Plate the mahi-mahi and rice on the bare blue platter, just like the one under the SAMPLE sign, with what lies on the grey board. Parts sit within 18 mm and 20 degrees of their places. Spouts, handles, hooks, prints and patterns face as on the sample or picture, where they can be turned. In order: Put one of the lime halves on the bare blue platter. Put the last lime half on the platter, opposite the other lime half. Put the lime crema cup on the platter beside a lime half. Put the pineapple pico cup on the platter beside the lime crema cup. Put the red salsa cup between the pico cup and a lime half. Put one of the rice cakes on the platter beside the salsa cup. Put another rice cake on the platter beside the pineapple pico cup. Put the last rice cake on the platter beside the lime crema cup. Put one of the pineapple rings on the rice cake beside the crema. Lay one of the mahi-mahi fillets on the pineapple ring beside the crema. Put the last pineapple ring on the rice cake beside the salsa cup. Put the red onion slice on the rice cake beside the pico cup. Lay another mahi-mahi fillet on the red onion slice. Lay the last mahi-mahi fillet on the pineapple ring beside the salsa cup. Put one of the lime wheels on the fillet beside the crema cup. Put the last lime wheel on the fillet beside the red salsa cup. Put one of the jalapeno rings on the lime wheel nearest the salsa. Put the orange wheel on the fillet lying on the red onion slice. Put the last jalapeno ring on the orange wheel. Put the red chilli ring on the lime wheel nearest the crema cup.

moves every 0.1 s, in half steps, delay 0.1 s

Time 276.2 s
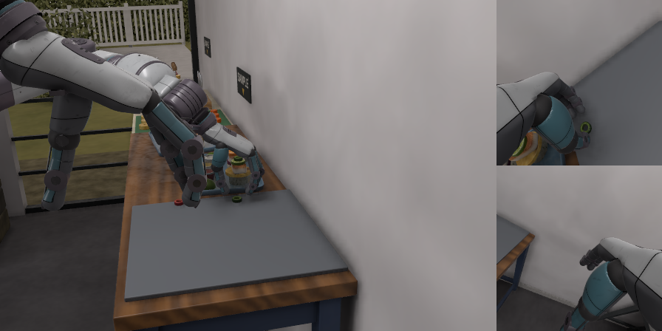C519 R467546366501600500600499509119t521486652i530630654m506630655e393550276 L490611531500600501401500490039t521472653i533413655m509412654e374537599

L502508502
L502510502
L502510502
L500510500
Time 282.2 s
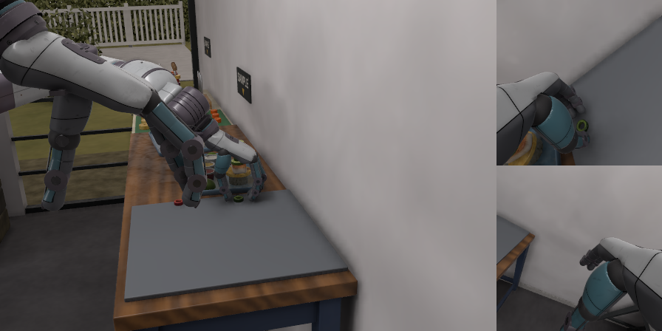C519 R467546366501600500600499509119t521486652i530630654m506630655e393550276 L491615532501600500401501490038t521471653i534413655m509412654e375541599

hold
hold
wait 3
Lt500497500i500502500m500501500
Lt500493500i500506500m500505500
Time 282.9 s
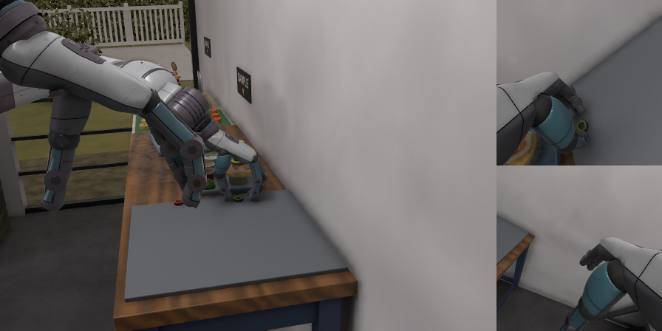C519 R467546366501600500600499509119t521486652i530630654m506630655e393550276 L491615532501600500401501490038t521471653i534413655m509412654e375541599

Li500506500
Lt500494500i500506500m500505500
Lt500495500i500506500m500505500
Lt500495500i500506500m500505500
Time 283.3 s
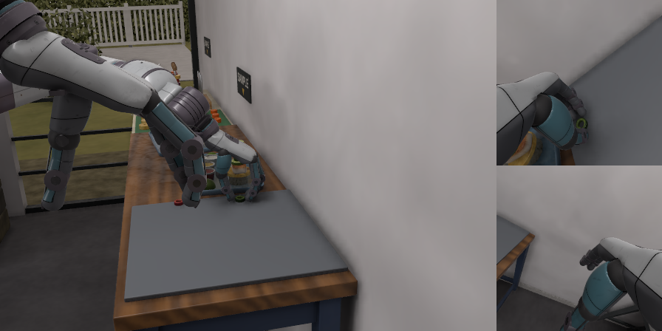C519 R467546366501600500600499509119t521486652i530630654m506630655e393550276 L491615532501600500401501490024t521464654i534420655m509418655e375541599

Lt500495500i500507500m500505500
Lt500500499i500502500m500505500
Lt500500499m500505500
Lt501495499i499505499m500501500
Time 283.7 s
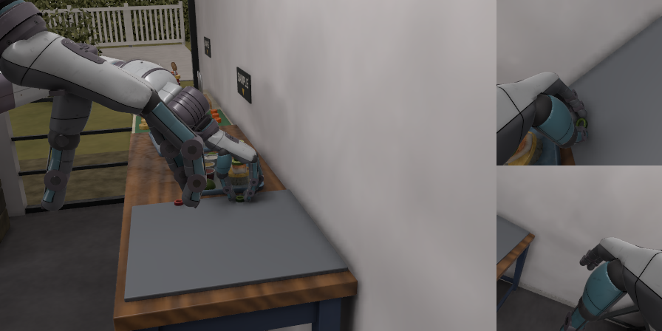C519 R467546366501600500600499509119t521486652i530630654m506630655e393550276 L491615532501600500401501490018t521463654i534424656m509424655e375541599

Lt501493499i499505499m500499499
L498496500
L498488500m500500499
L500476500
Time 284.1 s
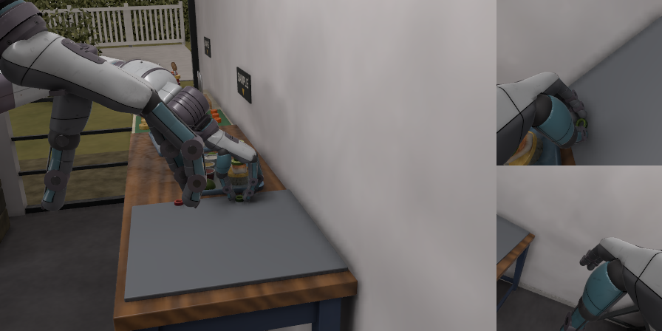C519 R467546366501600500600499509119t521486652i530630654m506630655e393550276 L491615532501600500401501490017t521462654i534425656m509423654e375541600

L502466500
L502460500
L500460500
L500474500
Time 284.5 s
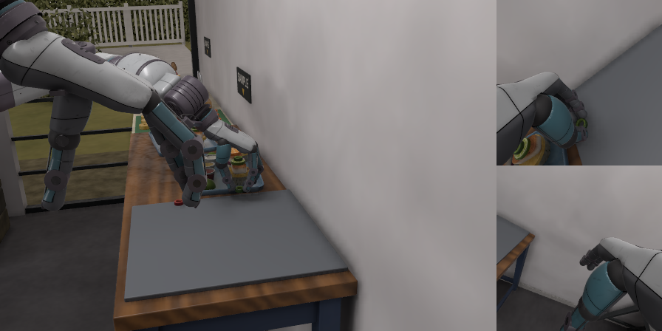C519 R467546366501600500600499509119t521486652i530630654m506630655e393550276 L491608532501600500401501490017t521462654i534425656m509424654e374539600

hold
hold
hold
L500486500
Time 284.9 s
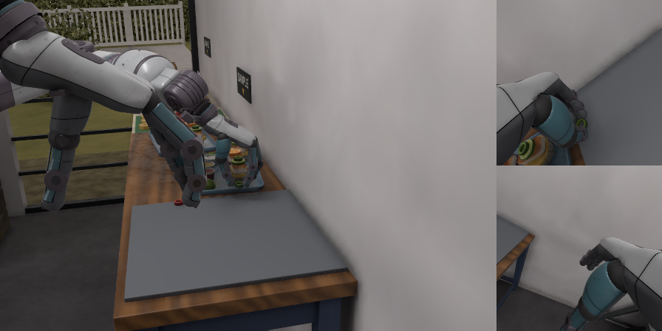C519 R467546366501600500600499509119t521486652i530630654m506630655e393550276 L491605532501600500401501490017t521462654i534425656m509424654e373539600

L498470502e498486498
L498452511e488482503
L499442523e484486503
L498438546498500502500e473488508
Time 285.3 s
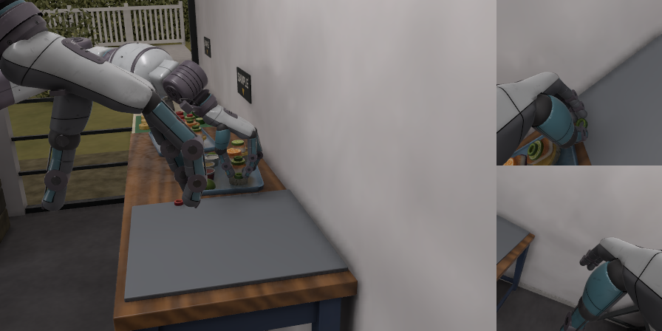C519 R467546366501600500600499509119t521486652i530630654m506630655e393550276 L491598534501600500401501490017t521462654i534425656m509424654e372536600

L495442569e460494513
L493456592e449504517
L492478602e447514518
L491492608e450516515
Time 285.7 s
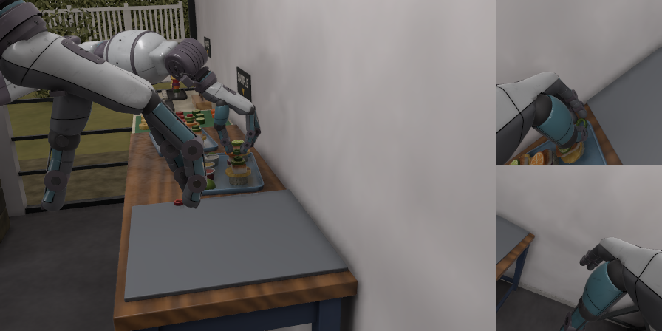C519 R467547366501600500600499509119t521486652i530630654m506630655e393550276 L490588549500600500401500490017t521462654i534425656m509424654e364535603

L491498608e450518515
L491502608e457518511
L493504606e463512508
L491512600
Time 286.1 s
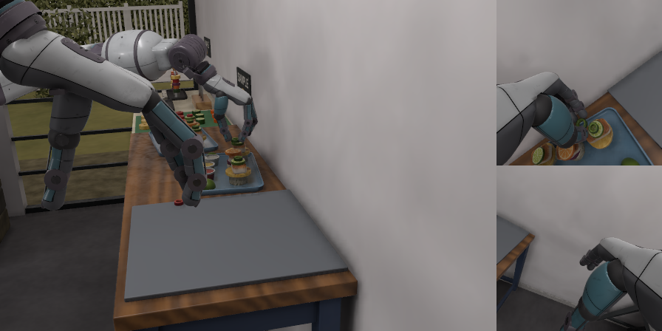C519 R467547366501600500600499509119t521486652i530630654m506630655e393550276 L488587572500600500401500490017t521462654i534425656m509424654e354539606

L493514590
L494526567
L497534544
L498534521
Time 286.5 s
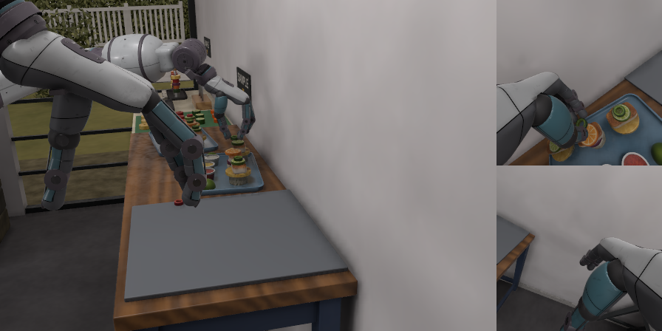C519 R467546366501600500600499509119t521486652i530630654m506630655e393550276 L487591589500600499401500490017t521462654i534425656m509424654e348542607

L501526504
L500514498500502500500
hold
L500500500500500500500
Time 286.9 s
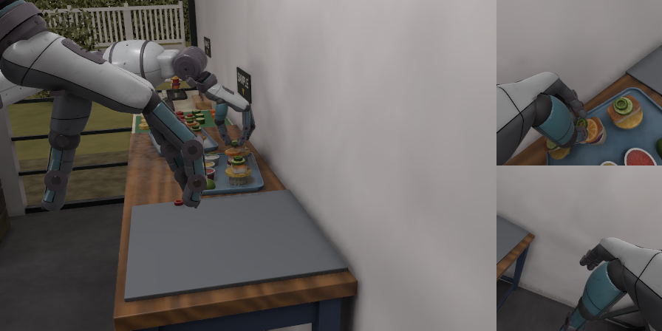C519 R467547366501600500600499509119t521486652i530630654m506630655e393551276 L486596591500600500400500491017t521462654i534425656m509424654e348544607

hold
hold
L500506500
L500514500
L500516500
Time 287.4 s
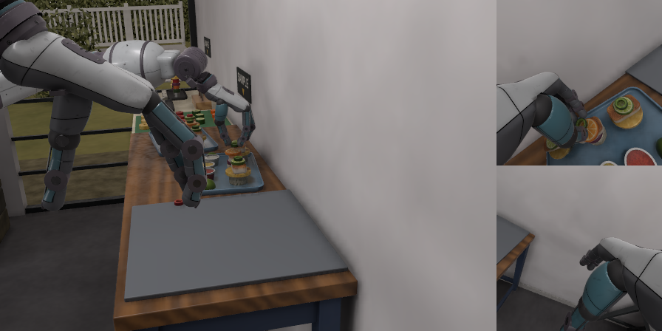C519 R467546366501600500600499509119t521486652i530630654m506630655e393550276 L486597591500600500400500490017t521462654i534425656m509424654e348544607

L500512500t500496499i500503499
L500508500t500499500i500501500
Lt500501500i500499500m500499500
hold
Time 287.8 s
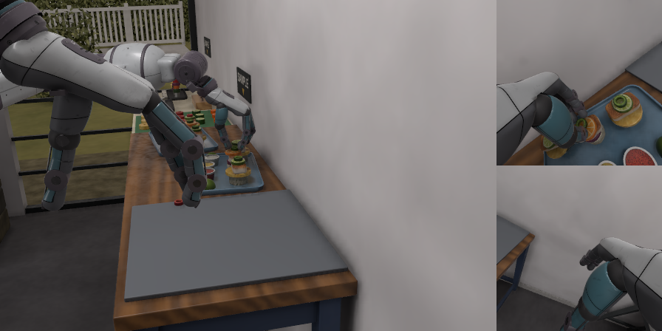C519 R467546366501600500600499509119t521486652i530630654m506630655e393551276 L487599591500600500400500490018t521462654i534425656m509423654e348544607

Lt500501500i500499500m500498500
Lt500501500i500499500
Lt500503500i500497500m500497500
Lt501506500i499492499m500493500
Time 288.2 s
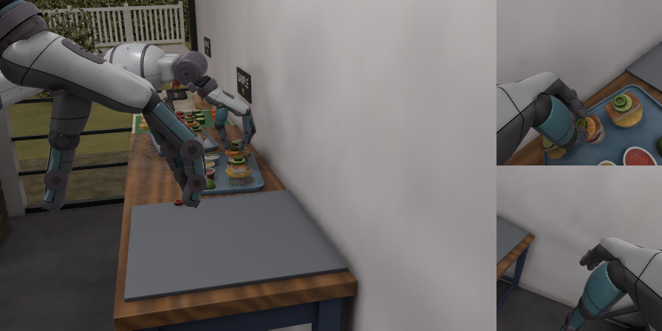C519 R467546366501600500600499509119t521486652i530630654m506630655e393551276 L487599591500600500400500490021t520463654i534423656m509421654e348544607

L500496500t501501499i499497499m500497500
L500488500t501502499i500496499m500496500
L497476497t500504500i500495500m500495501
L496462491
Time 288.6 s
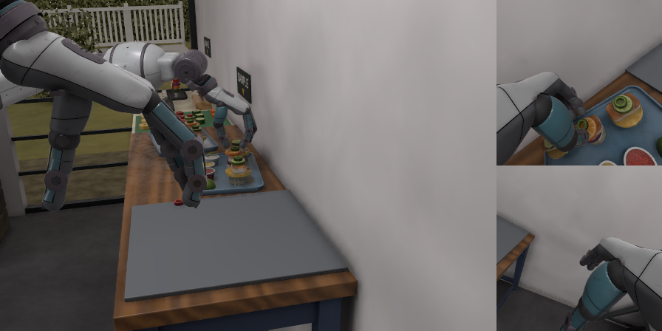C519 R467546366501600500600499509119t521486652i530630654m506630655e393551276 L486598591500600500400500490030t521467653i534418655m509416654e348544607

L487456476m500498500
L474456455m500501500e484490501
L459466435
L452478420
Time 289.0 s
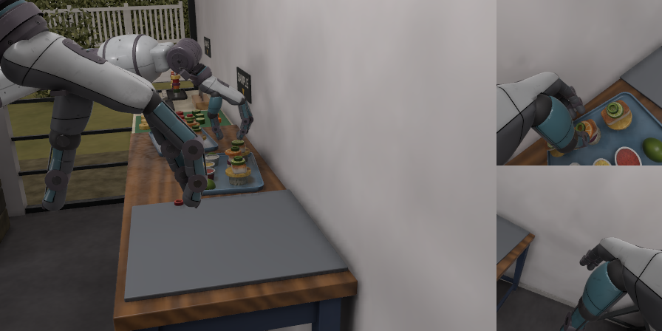C519 R467546366501600500600499509119t521486652i530630654m506630655e393550276 L483589584500600500400500490037t521471653i533414655m509413655e346543607

L447492415
L448496413
L448500413
L448500411
